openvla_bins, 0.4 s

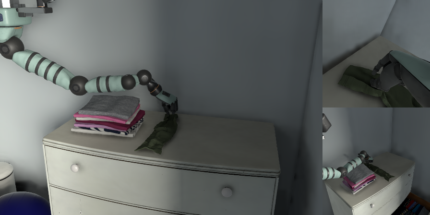R 49 26 1633, 9 86 50, 98 0 -18, 3, tips 15 32 125, 21 58 126, 5 43 75, -11 40 67, -27 37 59. Base. Camera 1447, 1 -95 -32

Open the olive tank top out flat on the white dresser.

130 149 139 130 128 126 0 128 134 126 127 122 126 128 128 126 128 128 126 128 128 127 128 128 128
